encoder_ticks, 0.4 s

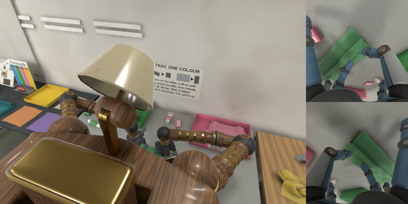R joints 35 79 -105 132 57 -89 8, 512 -46 881, 25 -1 -97, -2 100 -1, 41, tips 0 -31 179, 140 0 163, 0 30 178, -140 0 163. L joints 49 89 -113 139 56 -77 7, 507 157 880, 26 0 -96, -3 100 -1, 41, tips 0 31 179, 142 0 161, 0 -30 178, -138 0 164. Torso joints 313. Base. Camera -249 -229 1908, 75 27 -60, 34 -94 -1
2444,2944,855,3546,2698,1031,2141,41,0,-31,179,140,0,163,0,30,178,-140,0,163,2607,3065,764,3625,2686,1175,2133,41,0,31,179,142,0,161,0,-30,178,-138,0,164,313,0,0,2048

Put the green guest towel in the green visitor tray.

2454,2944,850,3553,2695,1033,2139,44,0,-33,179,146,0,158,0,32,179,-146,0,157,2620,3067,763,3626,2694,1183,2121,45,0,32,179,146,0,157,0,-32,179,-147,0,157,313,0,0,2048
